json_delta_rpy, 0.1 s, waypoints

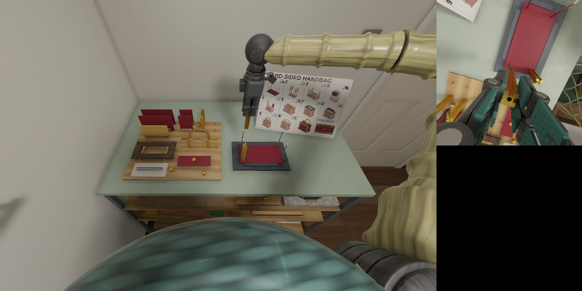R 659 -233 263, 0 0 -100, -99 16 0, 17. Base. Head -10 51. Camera 125 -14 731, 62 -11 -78, -17 -99 0

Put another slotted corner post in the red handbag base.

{"arm": {"position": {"x": 1.0, "y": 7.5, "z": -2.2}, "grip": 0.00}, "base": {"forward": 0.4, "left": 0.0, "turn_left": 0.0}, "head": {"pan": 0.3, "tilt": -0.1}}
